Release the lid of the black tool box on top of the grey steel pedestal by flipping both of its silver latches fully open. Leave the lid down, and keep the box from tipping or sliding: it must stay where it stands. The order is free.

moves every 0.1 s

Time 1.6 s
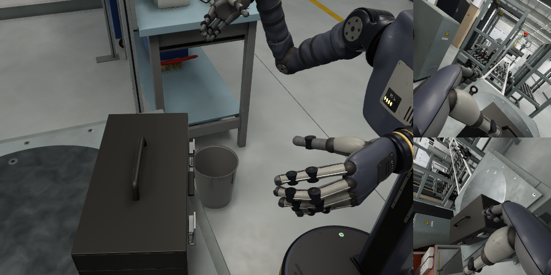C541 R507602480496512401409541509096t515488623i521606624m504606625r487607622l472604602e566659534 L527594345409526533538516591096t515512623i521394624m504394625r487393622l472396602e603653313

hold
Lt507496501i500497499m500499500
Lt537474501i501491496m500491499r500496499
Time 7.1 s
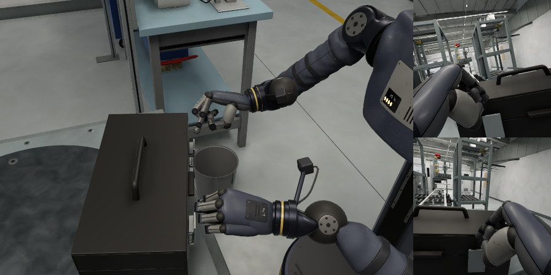C541 R492641420438562452422445530000t521544580i517548625m506544574r490540566l478538560e553671502 L494641362427559535568570523000t522456580i517452624m506456574r490460566l478462560e611656311

hold
R500499501500500500500
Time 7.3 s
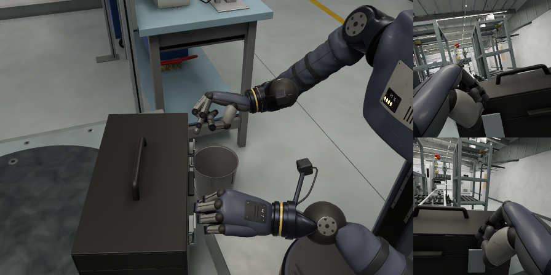C541 R492641420437561452423444530000t521544580i517548625m506544574r490540566l478538560e553671502 L494641362427559536568570523000t522456580i517452624m506456574r490460566l478462560e611656311

hold
R498504501501500500500e499498504 L499502501
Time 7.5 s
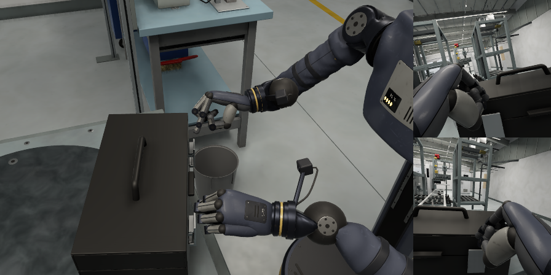C541 R492641420437562452423444530000t521544580i517548625m506544574r490540566l478538560e553671502 L494641362427559536568570523000t522456580i517452624m506456574r490460566l478462560e611656311

R495511501e501498507 L498506502
R493516501501500499500 L497509502
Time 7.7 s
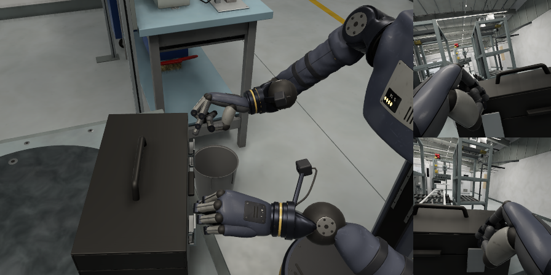C541 R491643420437562453423444530000t521544580i517548625m506544574r490540566l478538560e553670503 L493642362427559536568570523000t522456580i517452624m506456574r490460566l478462560e611656312

R492519501501500498500 L495511501499500499500
R494517501501500498500 L494512500
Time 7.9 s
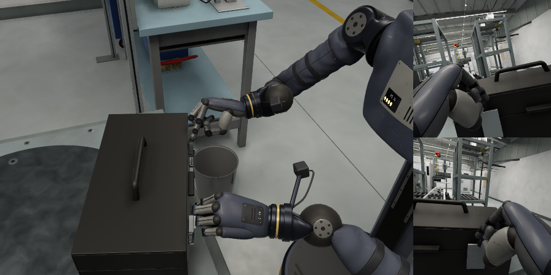C541 R489647420438563453422445529000t521544580i517548625m506544574r490540566l478538560e554671504 L492645362428559535568570522000t522456580i517452624m506456574r490460566l478462560e611657313

R496515500 L495511500500500499500
R499509500 L496511500500500499500
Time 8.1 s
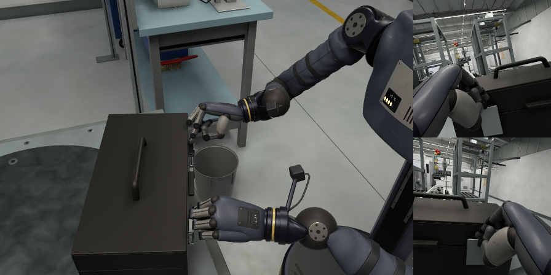C541 R488650420438564453422445529000t521544580i517548625m506544574r490540566l478538560e555671505 L491647362428560535569569522000t522456580i517452624m506456574r490460566l478462560e610658313

R503507500501500499500 L497510500
R506506500m500499500 L497509500499500499500
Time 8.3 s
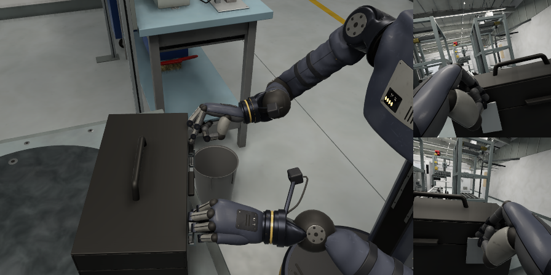C541 R489651420438564454422445529000t521544580i517550625m506544574r490540566l478538560e556672505 L491649362428560535569569522000t522456580i517452624m506456574r490460566l478462560e610659314

R509506500501500498500 L497507499
R514506500 L501505500i499497501
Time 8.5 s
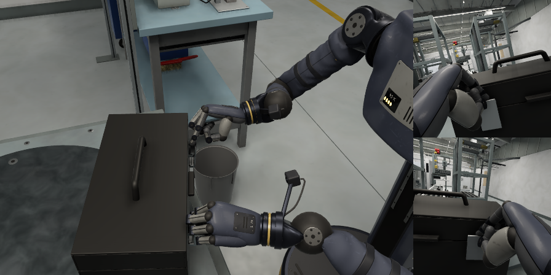C541 R490652420439564454421445529000t521544580i517552626m506544574r490540566l478538560e557672505 L490651362429561535569569521000t522456580i517452624m506456574r490460566l478462560e610659314

R517506500i501495499 L504503500500499499500i499497501
R517509500501500499500i501496499e508503504 L507502500i499498501
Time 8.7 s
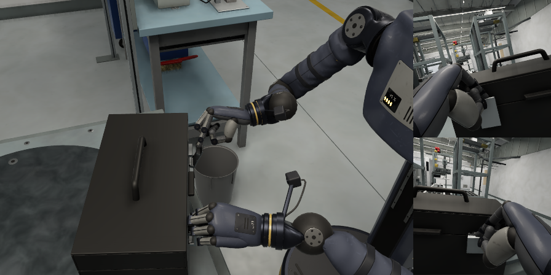C541 R494653420439565455421446528000t521544580i517549625m506543574r490540566l478538560e559673506 L491651362429561534570568522000t522456580i517449625m506456574r490460566l478462560e611659315

R516513500e508503505 L510503500500500499500i500499500
R514516501501500499500 L514504500i500502499
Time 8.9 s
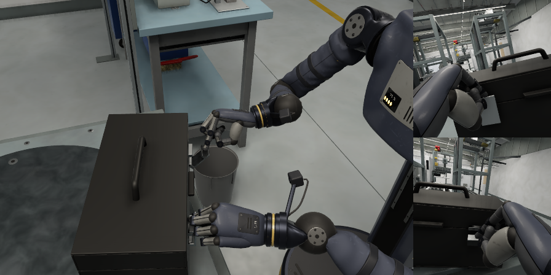C541 R497656421440566455420446528000t521544580i518547624m506543574r490540566l478538560e560674507 L492652362429562534570568522000t522456580i516444627m506456574r490460566l478462560e612660314

R512517500501500498500i500501500 L517507500499500499500i501507498e514499494
R508516500 L517511501499500498500i501506498e515500495
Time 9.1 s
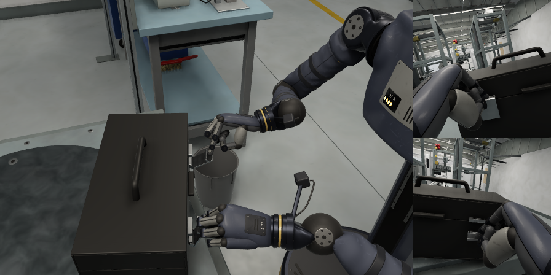C541 R500660421441567456420447528000t521544580i518546624m506543574r490540566l478538560e563675508 L496653362430563534571568521000t522456580i517451625m506456574r490460566l478462560e616660313

R505516500501500499500 L516513501
R502515500i500499500 L514515501500500499500
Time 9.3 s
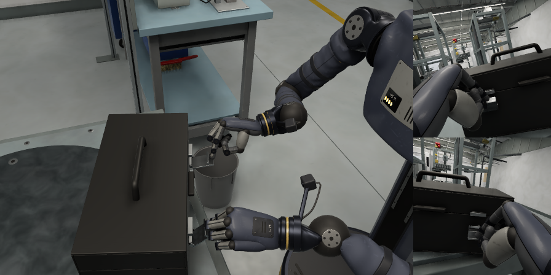C541 R501663421441568456419448527000t521544580i518548624m506543574r490540566l478538560e565676508 L500656362431564534571567521000t522456580i518455624m506456574r490460566l478462560e619661313

R500510500 L511517501499500499500i500501500
R500506500i500499500 L507517501i500499500
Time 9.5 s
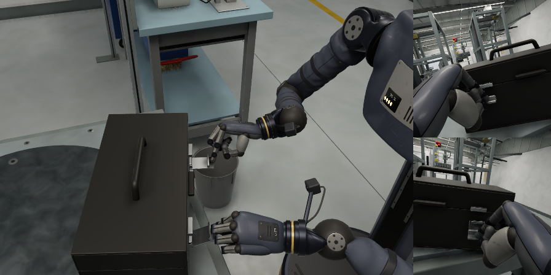C541 R501666421441568456419448527000t521544580i518547624m506543574r490540566l478538560e566676509 L502660363431564533572566521000t522456580i518455624m506456574r490460566l478462560e622662313

R500503500500500499500i499501500 L504516500499500499500
L502514500i500498501
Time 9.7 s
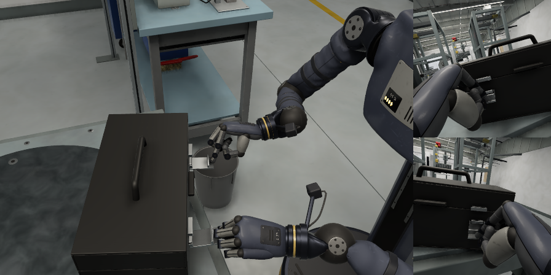C541 R501666420441568456419448527000t521544580i517548625m506543574r490540566l478538560e566676509 L503663363431565533572566521000t522456580i518455623m506456574r490460566l478462560e624664314

L500511500500500499500i499497501
Ri499502501 L499507500500500499500
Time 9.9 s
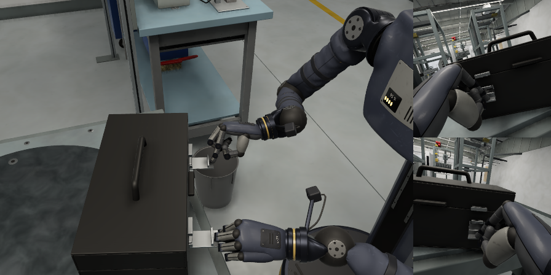C541 R501666420441568456419448527000t521544580i517547624m506543574r490540566l478538560e566676509 L503666363432565533573566520000t522456580i517453624m506456574r490460566l478462560e624665315

Li500501500
Ri500501500 Li500501500
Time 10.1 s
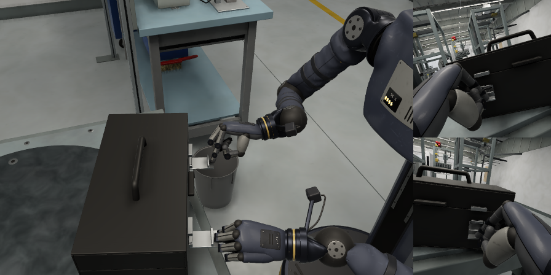C541 R502666420441568456419448527000t521544580i517549625m506543574r490540566l478538560e566676509 L504666363432565533573566520000t522456580i517452625m506456574r490460566l478462560e624665315

hold
Ri500501500
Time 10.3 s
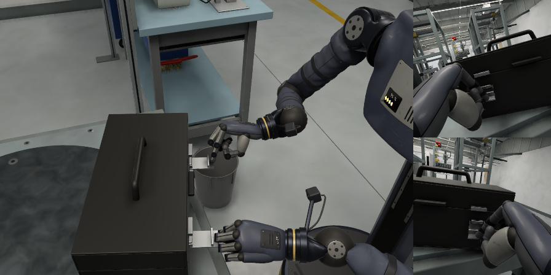C541 R502666421441568456419448527000t521544580i517549625m506543574r490540566l478538560e566676509 L504666363432565533573566520000t522456580i517452625m506456574r490460566l478462560e624665315

R500499500i499503501 L500498500
R501493500 L502492500i500499500
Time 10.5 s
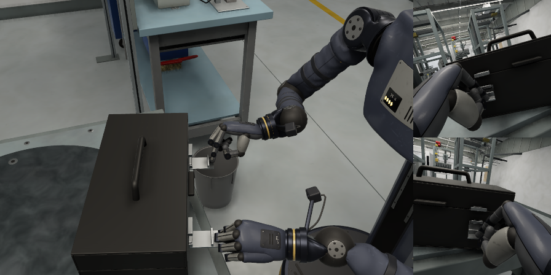C541 R502666421441568456419448527000t521544580i517550625m506543574r490540566l478538560e566676509 L504666363432565533573566520000t522456580i517452625m506456574r490460566l478462560e624664315

R505484501499500501500i499502501 L509484500500500501500i500499500
R511477501499500502500i500498499e496499496 L519475501501500502500i500499500
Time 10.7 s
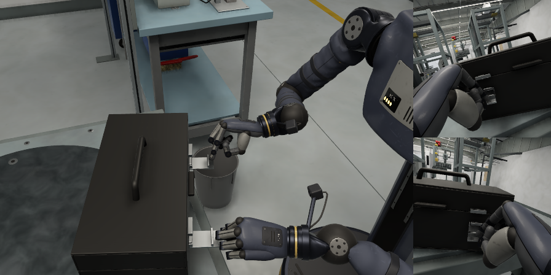C541 R502663421441568456419448527000t521544580i516552626m506543574r490540566l478538560e566676508 L505663363432565533572566520000t522456580i518454624m506456574r490460566l478462560e625663314

R518472501498500503500i501495499e496500494 L530471502502500503500
R522469501497500504500e498502492 L537469501502500505500i500498501
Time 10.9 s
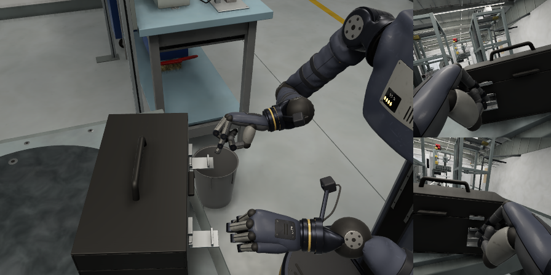C541 R506657421440566455420447528000t521544580i517548625m506543574r490540566l478538560e565676507 L511656363430563534571567521000t522456580i518454624m506456574r490460566l478462560e629662311

R520474501497500504500e500503492 L533475501502500505500i500498501
R513482500498500503500e500502493 L523482501502501503500
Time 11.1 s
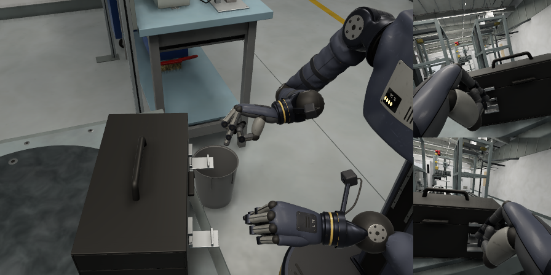C541 R510650421438563453422445529000t521544580i517547624m506543574r490540566l478538560e565677505 L519650363428560534568569522000t522456580i518453624m506456574r490460566l478462560e635660310

R506491500e499501496 L512491500
R502496500 L504497500
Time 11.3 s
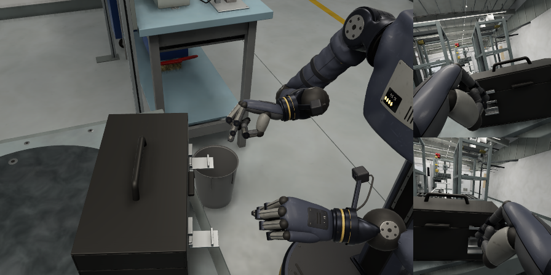C541 R512648421437562453422444530000t521544580i517547624m506543574r490540566l478538560e565677504 L522648363428559535568570523000t522456580i518452624m506456574r490460566l478462560e638659309

L500500501500500501500
hold
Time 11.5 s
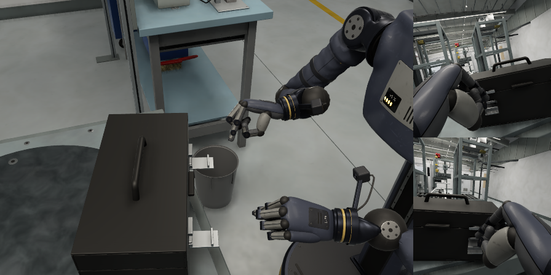C541 R512648421437562453422444530000t521544580i517547624m506543574r490540566l478538560e564677504 L522648363427559535568570523000t522456580i518452624m506456574r490460566l478462560e638659309

L500500500500500500500
hold
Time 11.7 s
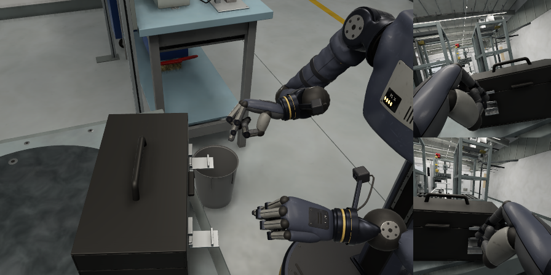C541 R512648421437562453422444530000t521544580i517547624m506543574r490540566l478538560e564677504 L522648363427559535567570523000t522456580i518452625m506456574r490460566l478462560e638659309

hold
hold
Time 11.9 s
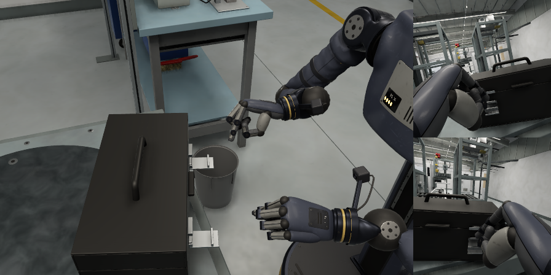C541 R512648421437562453422444530000t521544580i517547624m506543574r490540566l478538560e564677504 L522648363427559535568570523000t522456580i518452625m506456574r490460566l478462560e638659309

hold
hold
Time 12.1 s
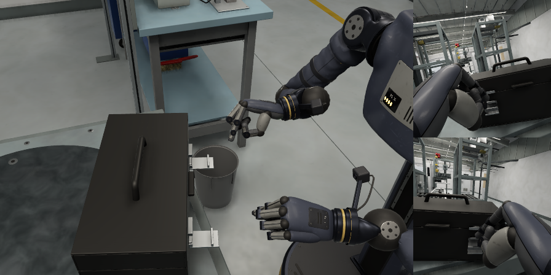C541 R512648421437562453422444530000t521544580i517547624m506543574r490540566l478538560e564677504 L522648363427559535568570523000t522456580i518452625m506456574r490460566l478462560e638659309

hold
hold
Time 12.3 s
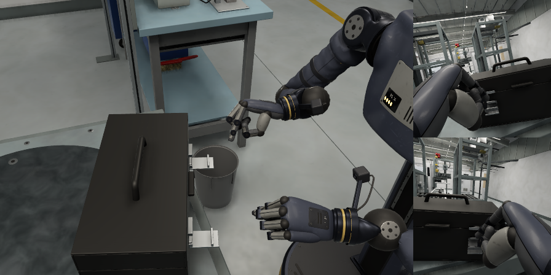C541 R512648421437562453422444530000t521544580i517547624m506543574r490540566l478538560e564677504 L522648363427559535568570523000t522456580i518452625m506456574r490460566l478462560e638659309

hold
hold
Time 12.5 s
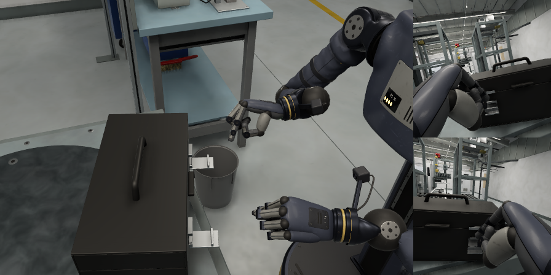C541 R512648421437562453422444530000t521544580i517547624m506543574r490540566l478538560e564677504 L522648363427559535568570523000t522456580i518452624m506456574r490460566l478462560e638659309

done
